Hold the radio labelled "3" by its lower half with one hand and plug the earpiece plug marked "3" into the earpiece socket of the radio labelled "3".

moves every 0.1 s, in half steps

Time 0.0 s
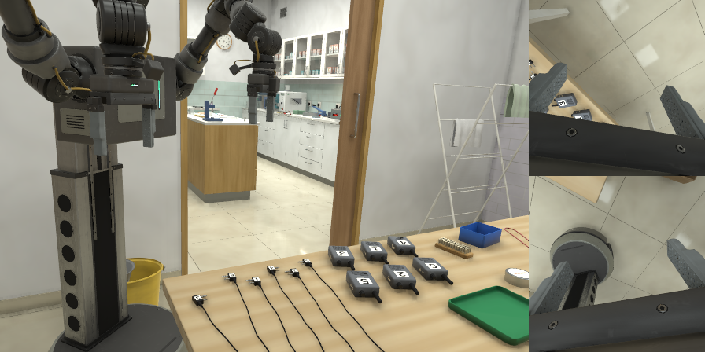C513 R436529421500600500460500408110e376438423 L497522519500600500540500592110e470429577

hold
R500504500 L500504500
R500514500e500514500 L500514500e500514500
R500528500e500528500 L500528500e500528500
R500540500e500540500 L500542502e500540500
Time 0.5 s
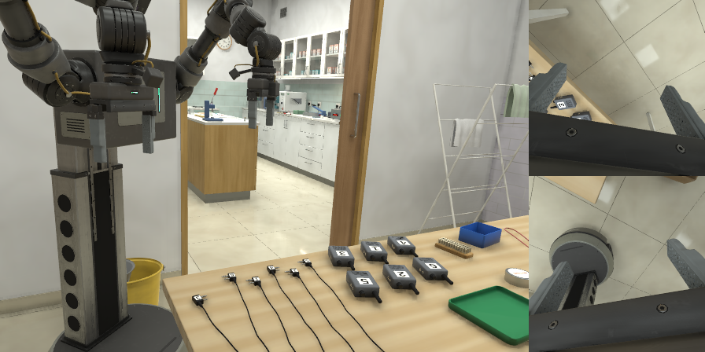C513 R436533420500600500460500408110e377441422 L497526519500600500540500592110e470432577

R500550500e502546498 L500552500e504546500
R500552502e502548496 L500552500e504548500
R500548502e500546498 L500546500e502546500
R500544500e500544500 L500542500e500544500
R500542500e500544500 L500542502e500544500
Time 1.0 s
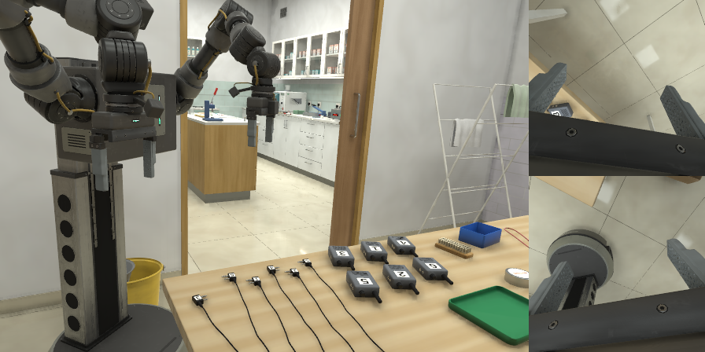C513 R436545420500600500460500408110e377452422 L497538519500600500540500592110e471444577

R500542500e500544500 L500542502e498542500
R500542500e500544500 L500542500e498542500
R500542500e500544500 L500542500e498544500
R500544500e500544500 L500544500e500546500
R500546502e500546500 L500546500e500546500
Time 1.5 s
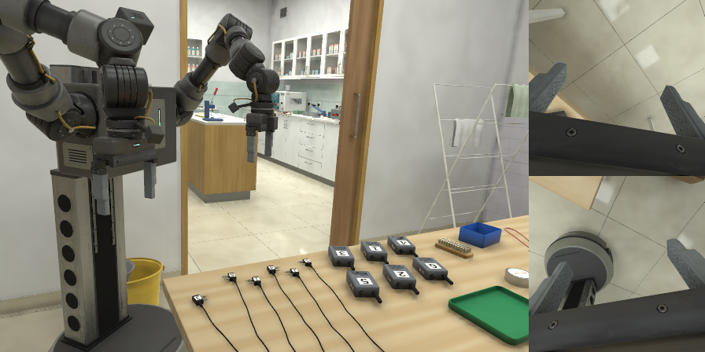C513 R436556420500600500460500408110e377463422 L497549519500600500540500592110e471455577

R500544502e500544500 L500546500e500546500
R500538500e498542502 L500540500e498542502
R500530500e496536504 L500530502e494538504
R500516500e498522504 L500514502e496522502
hold
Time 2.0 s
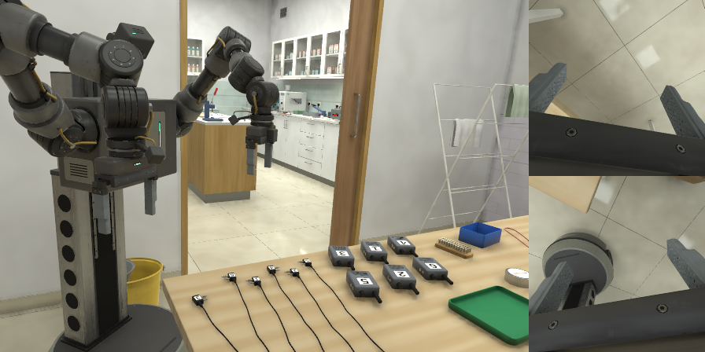C513 R436564420500600500460500408110e376473423 L498556519500600500540500592110e470464577

hold
hold
hold
hold
R506504498502494496460 L510508490494488500460
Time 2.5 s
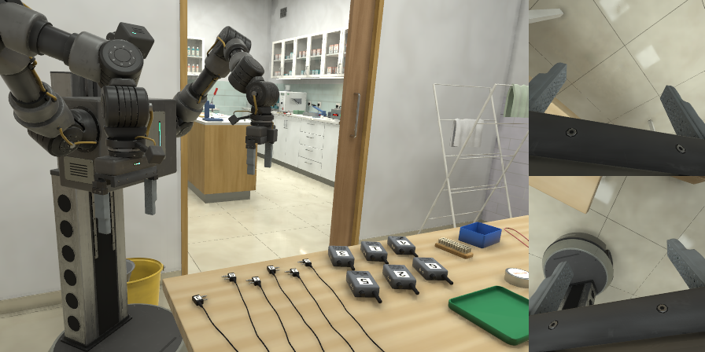C513 R436564420500600500461500408110e377473423 L498557519500600500539500592110e470464577

R512510494504488492460 L522514478486474500500
R520516490506482488460 L536522466478460502500
R526520488508476486460 L544528460474452506500
R528520486508474482460 L548530456470448508500
R528520486508474482500 L548530456470448510500
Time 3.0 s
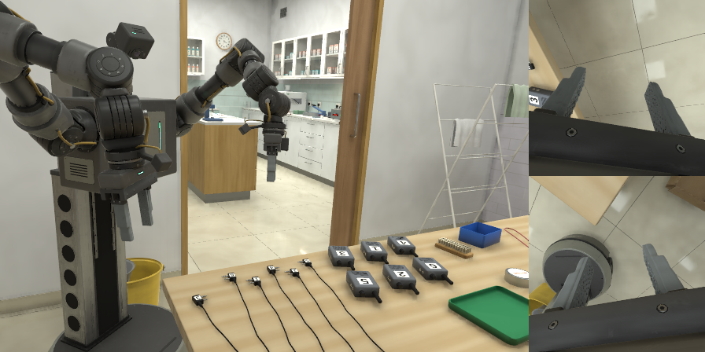C513 R442568418511599507479509403051e374478419 L507563509500598480502520598070e482473581

R528518486506474482500 L548528456470448512500
R528520486504474480500 L548528454470448514500
R528520486504476480500 L550528454470448518500
R526520486504476480500 L548528456468450520500
R526520486504476480500 L546528456468452522500
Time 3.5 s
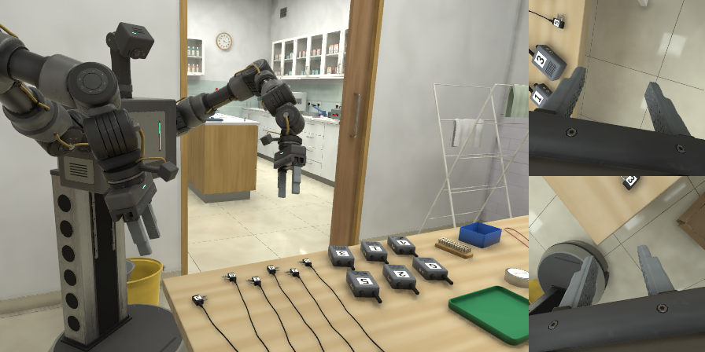C513 R449573414525596515503515401047e372485414 L519570498500589455456540580070e495488587

R528518488504476480500 L546526456470454524500
R528518488502476478500 L548526456470454528500
R528518486502476478500 L548526456470456530500
R526518486500476478500 L548528458470458532500
R528518486500478478500 L548526458468458534500
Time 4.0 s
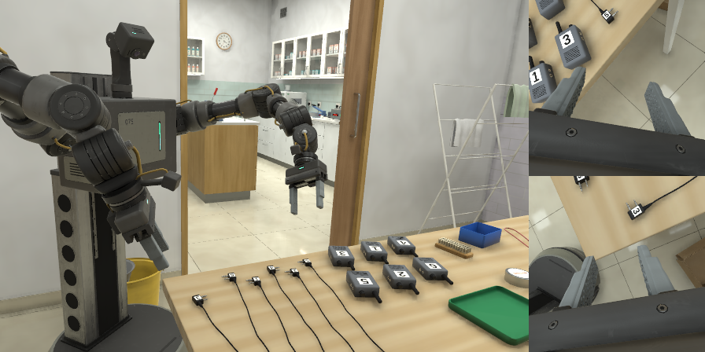C513 R456578411538590524527514405047e370493410 L531577487500575434420540546070e503508589

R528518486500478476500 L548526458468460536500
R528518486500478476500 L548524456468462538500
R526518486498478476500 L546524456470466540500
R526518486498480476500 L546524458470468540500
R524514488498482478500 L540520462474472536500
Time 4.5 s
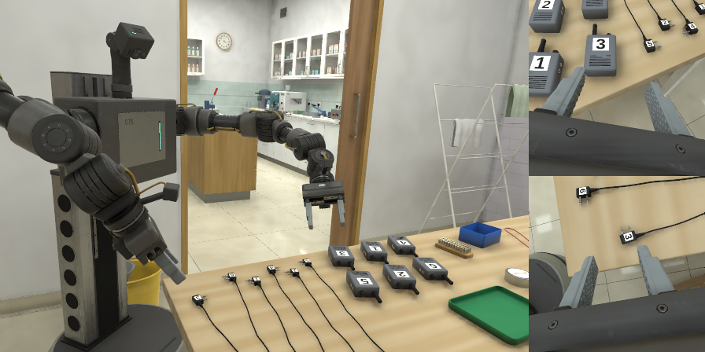C513 R463582407550581531546506411047e370501406 L543583476501556417402515510070e505530586

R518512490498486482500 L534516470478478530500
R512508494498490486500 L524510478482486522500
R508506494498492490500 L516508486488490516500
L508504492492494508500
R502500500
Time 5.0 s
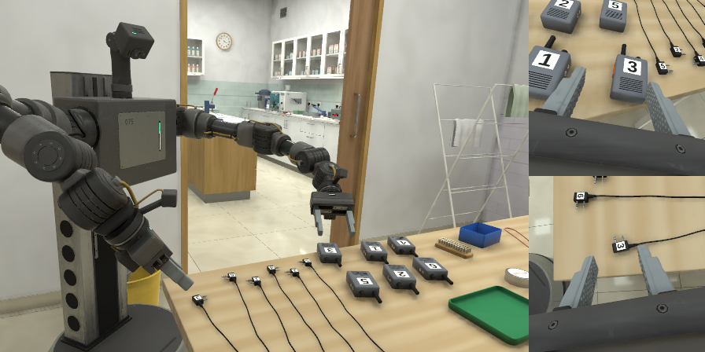C513 R466584405554577534553500415047e371505405 L548586472501547412400500499070e503540581

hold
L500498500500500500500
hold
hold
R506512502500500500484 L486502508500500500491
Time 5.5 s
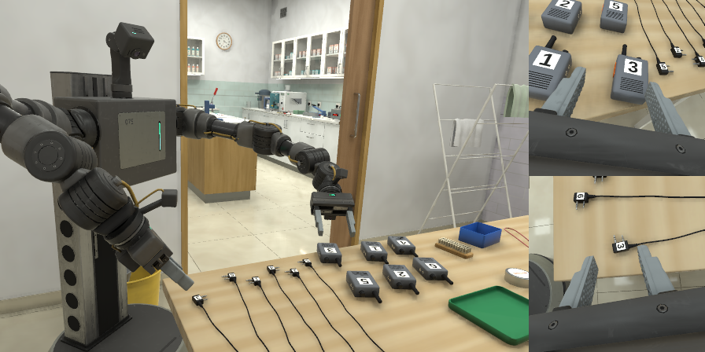C513 R466584406555577534553500415047e371505405 L548586472501547412400500499070e503540581

R510522504500502500500 L474504514
R514530506 L470516510500502500500
R516532508 L474526498
R516532508 L484532484
R514528506 L494528478
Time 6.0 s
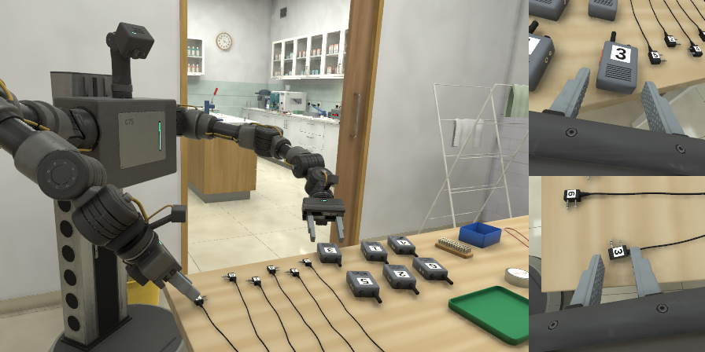C513 R469592407555577534552500415031e376508405 L542591472501547412400500499061e504543585

R512522506 L498522478
R510516506 L500516482
R508510506 L500510486
R504508504 L500506490
hold
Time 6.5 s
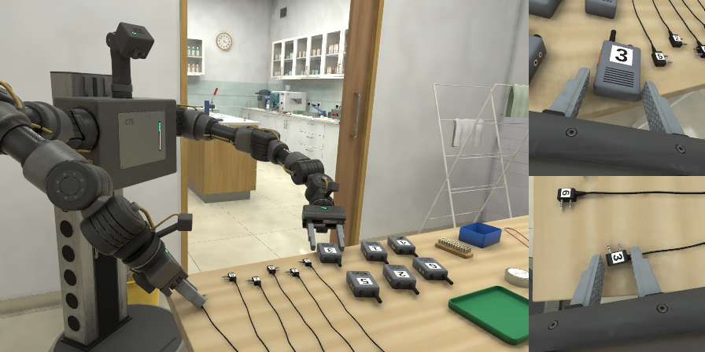C513 R471595408555577534552500415032e379510405 L542594468500547412400500500061e501546578

hold
hold
R500500500500500500468 L502500502500500500460
L502500500500500500460
L500500500500500500460
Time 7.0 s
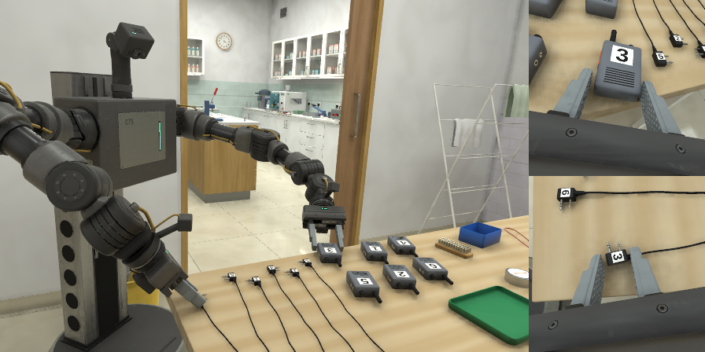C513 R471595408555577534552500415024e379510405 L542594468500547412400500500050e501546578

L498500500500500500460
L500500500500500500490
L500500500500500500490
L500500500500500500490
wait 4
R500490502 L496490498
R502480502500502500500 L492480494
R506466504498510500500 L482466486
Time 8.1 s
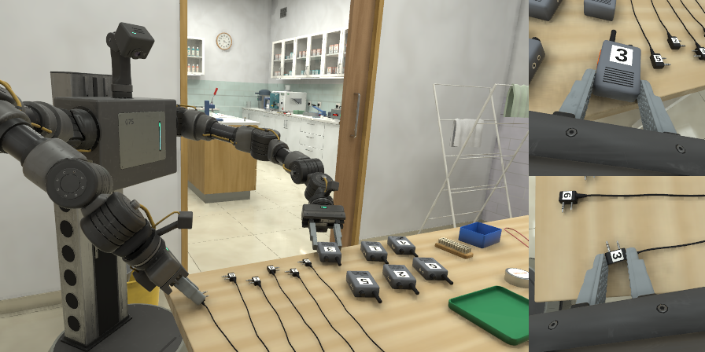C513 R472594408555577533552500414023e378509405 L542593467501547412400500499049e501545578

R510456510494520500500 L470462478
R522458524492528500500 L448466462
R534470538492532500500 L432478448
R540484550492534500500 L422490436
R540494558492536500500 L418498432
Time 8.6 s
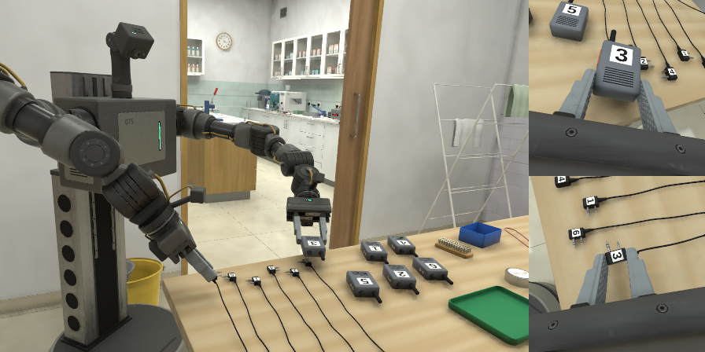C513 R478586415561578515530495405023e379502407 L528586457501547412400500499049e500541574

R532500560492536500500 L418500436
R530498562492536500500 L420498440
R530498560492534500500 L432498448
R534500552492530500500 L448498458
R538502534494526500500 L464500472
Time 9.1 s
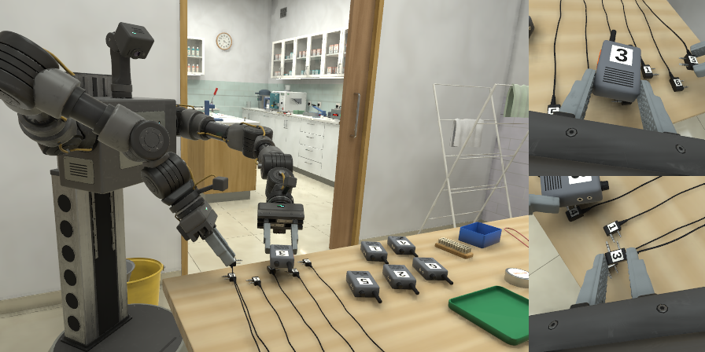C513 R486586430562578491501488401023e396495415 L510586442501547412400500499049e494542564

R538502518494520500500 L476498482
R530502506496512500500 L486498490
R520502502
R512500498
hold
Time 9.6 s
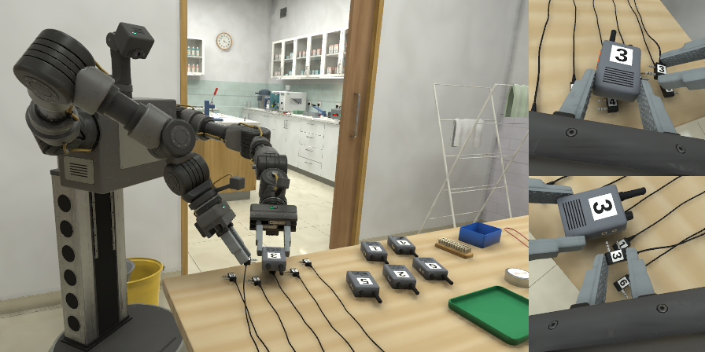C513 R493586432560578483491485401023e407493421 L507586440501547412400500499049e493542562

hold
hold
R504498500502500500500
R508498500504500502500
R510498500
R510498500
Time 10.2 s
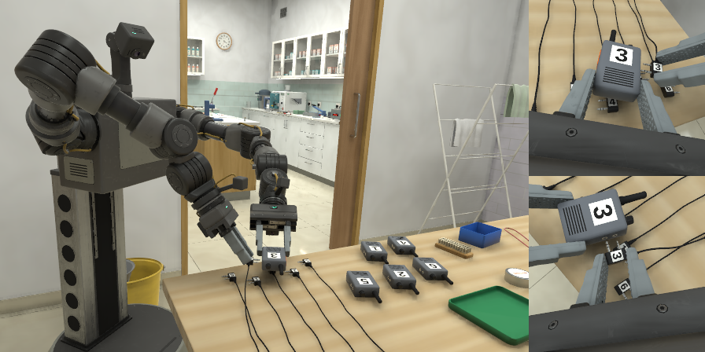C513 R495586432560579484491487401023e407494421 L507586440501547412400500499049e493542562

R510498502 L498500500
R510498502
R508500500 L496500500
hold
hold
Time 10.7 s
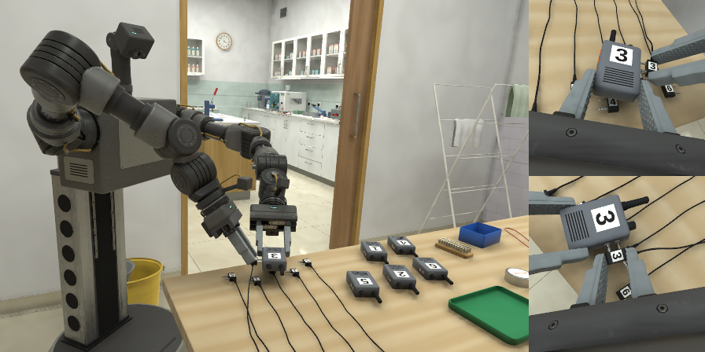C513 R496586432560579485491487401023e409494422 L507586440501547412400500499049e493542562

hold
R506498500 L494498500498504500500
R510498500500502500500 L492498500
R512498500 L490500500500506500500
R512498500 L488498500
R512498500498500500500 L486498500500508502500
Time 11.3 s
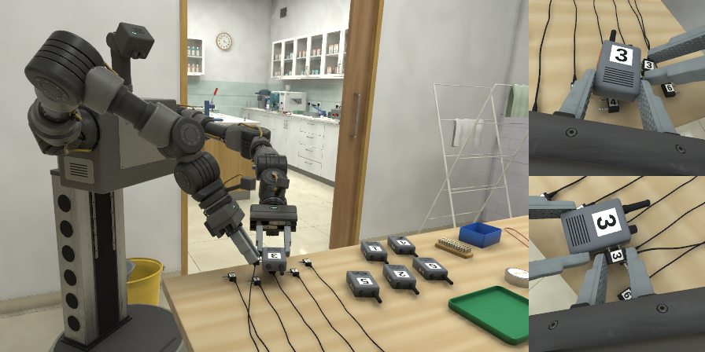C513 R498586432558580484491488401023e410494423 L507586440501547412400501499049e493542562

R514498500 L482498498
R516498500e508508502 L480498498500510502500
R518498500500500498500e506512498 L476498498
R518498498e506512498 L474498498500512502500
Re508508500
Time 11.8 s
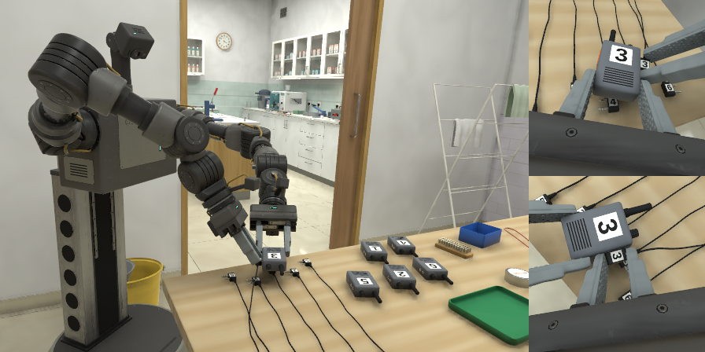C513 R499586432557581485491487401023e411495423 L507586440501547412400502500049e493542562

R514498500 L476498498
R514498500498500496500
hold
hold
R508496498 L480498498498510504500
R504496500 L486498498498506504500
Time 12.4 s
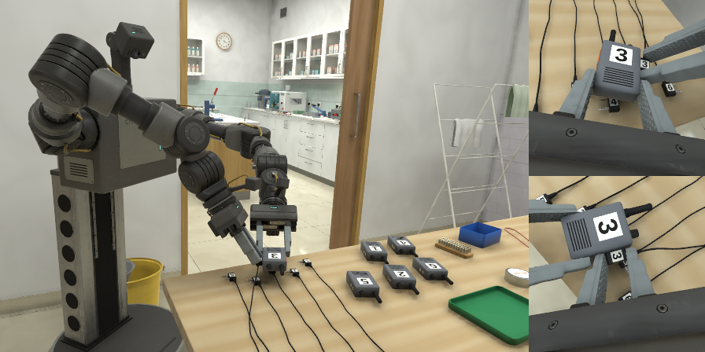C513 R499586432557581485492487401023e411495423 L507586440501547412400501500049e493542562

R502498500500502494500 L492498500500502502500
R500500500500500494500 L498500502500500502500
R498500500500500494500 L500500502500498502500
R496500498 L504500502
hold
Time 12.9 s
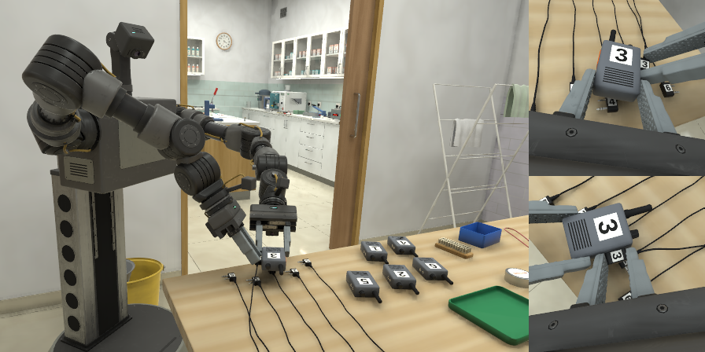C513 R499586432560578485491488401023e410496421 L507586440500546411400500500049e493542562

R498500500498502500500
hold
L504500502500496500500
R496500498
hold
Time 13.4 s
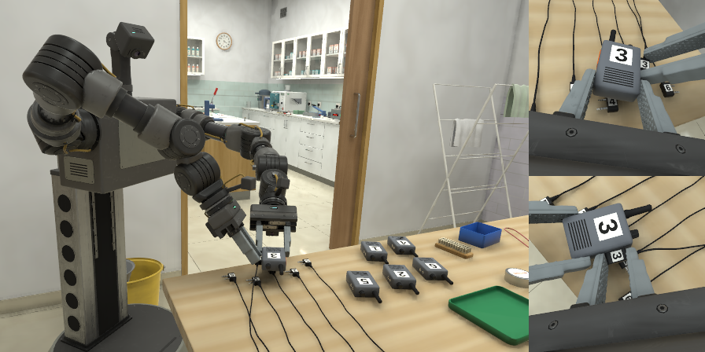C513 R499586432560578485491487401023e410496421 L507586440500546411400500500049e493543562

hold
R498500500 L504498502
R500500500500502502510 L502498502500500500500
R500500500500502502508
hold
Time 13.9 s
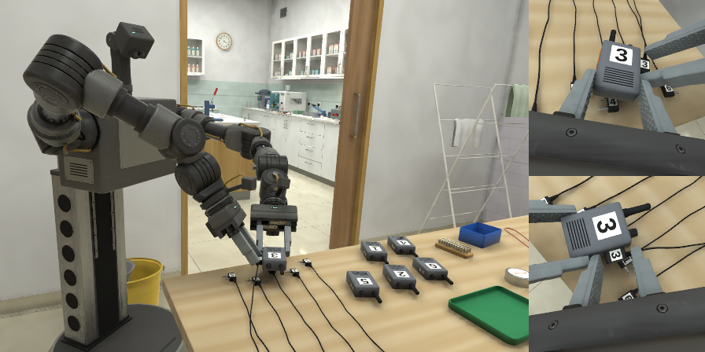C513 R499586432560579484491488401031e410495422 L507586440500546411400500500049e493542562

hold
R498496500
R492488502
R484476504 L502500502
R474454508 L514500508
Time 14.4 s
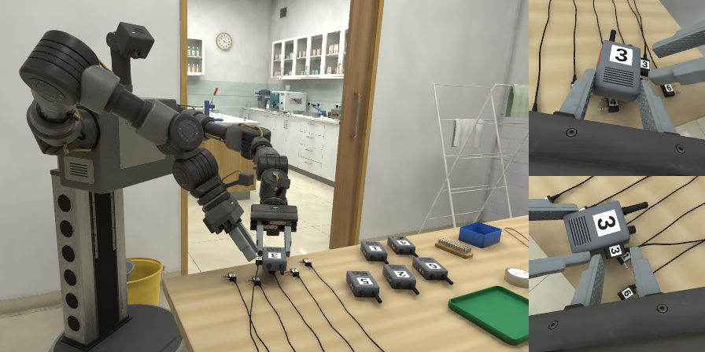C513 R496583432560579484490487401031e409494421 L508586440500546411400500500049e493542562

R468434510 L532498520
R464420510 L558498536
R468420510 L580498548
R476434508e460466502 L590500554
R484454506e472486496 L590500552
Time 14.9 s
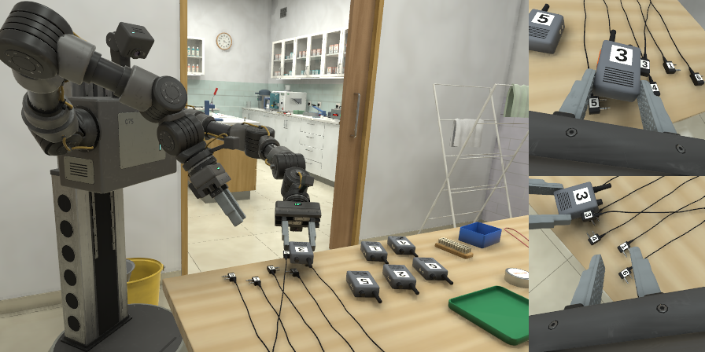C513 R489565434560579484490487401031e398483422 L525586450500546411400500500049e496542568

R490478502e484498494 L582502548500498500500
R496494500 L570504540
L558514536
L548522530
L534528520
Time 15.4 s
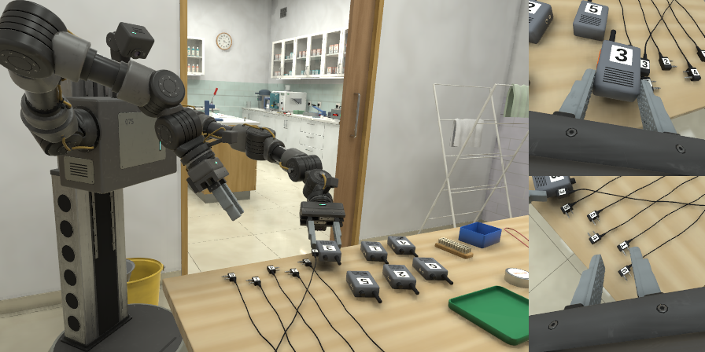C513 R488563435560579484490487401031e396483421 L541589460501546411400500499049e497543569

L520528510
L510526506
L508516504
L504508504
hold
